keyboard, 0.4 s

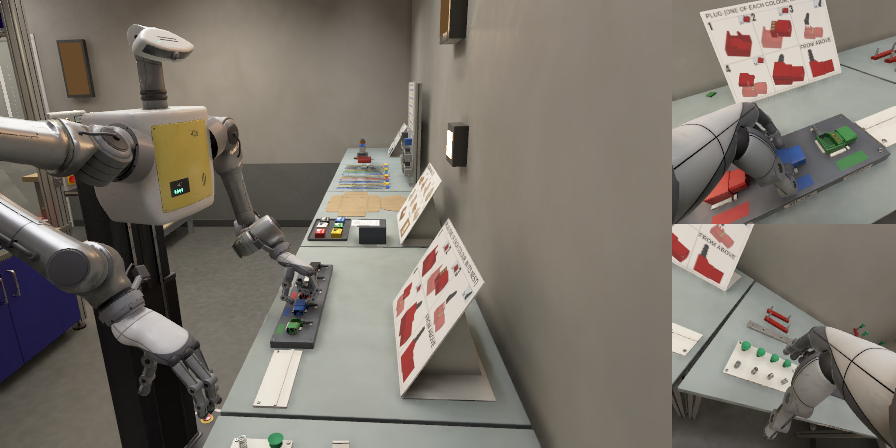R -259 454 591, 0 100 0, 95 0 -32, 104, tips 9 -10 133, 25 112 135, 6 113 135, -11 113 131. L -117 580 1124, -4 92 -40, -99 1 13, 16, tips 16 -28 123, 18 -73 124, 7 -46 75, -11 -45 66. Base. Camera 1475, -1 30 95, 100 3 0

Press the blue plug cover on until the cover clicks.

L> d3 r8 w11 q1 x7 thumb 0 -7 0 index 0 6 0 middle 0 -1 4 ring 0 1 3
